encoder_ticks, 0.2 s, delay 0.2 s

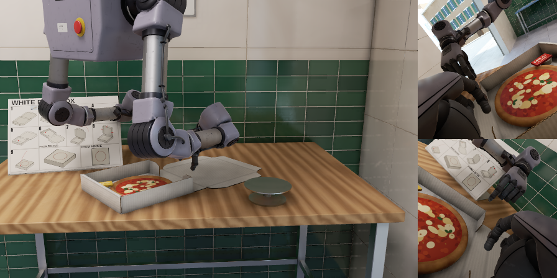R joints -24 13 112 -123 76 101, 250 -101 96, 2 16 -99, 23 96 16, 34, tips 15 11 124, 24 77 116, 5 44 73, -11 40 66, -27 37 59. L joints -9 14 96 -114 98 86, 266 124 98, -14 -24 -96, 15 95 -26, 27, tips 16 -16 122, 23 -74 115, 5 -43 73, -11 -40 65, -27 -37 58. Torso joints 567. Base. Camera -685 -1024 506, 73 64 -24, 66 -75 0
1776,2194,3318,653,2911,3201,34,15,11,124,24,77,116,5,44,73,-11,40,66,-27,37,59,1941,2211,3141,745,3169,3026,27,16,-16,122,23,-74,115,5,-43,73,-11,-40,65,-27,-37,58,567,0,0,2048

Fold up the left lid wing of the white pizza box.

1951,2104,3235,447,3000,3297,34,15,13,111,24,79,112,5,44,74,-11,40,67,-27,38,60,2124,2159,2961,632,3252,3022,31,15,-16,113,24,-76,112,5,-43,75,-11,-40,67,-27,-38,60,567,0,0,2048
